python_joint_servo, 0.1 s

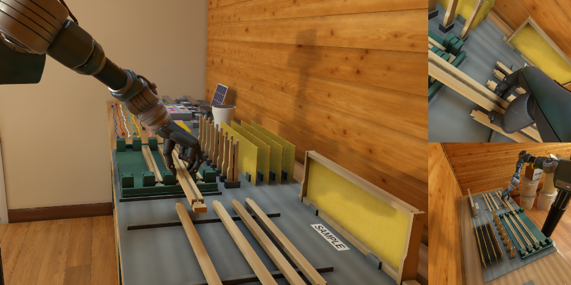R joints 59 100 -94 129 28 -44 77, 373 -387 986, 0 -2 -100, 96 -26 1, 21, tips 15 28 124, 23 63 125, 6 63 125, -10 42 56, -22 42 51. Torso joints 828. Base. Camera -58 -1281 1323, 49 84 -25, 87 -50 3
arm.servo_j([1.027, 1.738, -1.632, 2.245, 0.484, -0.760, 1.336])
arm.gripper.move(0.021)
arm.move_thumb(0.015, 0.028, 0.124)
arm.move_index(0.023, 0.063, 0.125)
arm.move_middle(0.006, 0.063, 0.125)
arm.move_ring(-0.010, 0.042, 0.056)
arm.move_little(-0.022, 0.042, 0.051)
torso.move(0.828)
base.move(0.000, 0.000, 0.000)

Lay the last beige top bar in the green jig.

arm.servo_j([1.039, 1.607, -1.597, 2.307, 0.465, -0.944, 1.414])
arm.gripper.move(0.006)
arm.move_thumb(0.017, 0.050, 0.116)
arm.move_index(0.022, 0.052, 0.122)
arm.move_middle(0.006, 0.054, 0.121)
arm.move_ring(-0.011, 0.042, 0.056)
arm.move_little(-0.021, 0.041, 0.051)
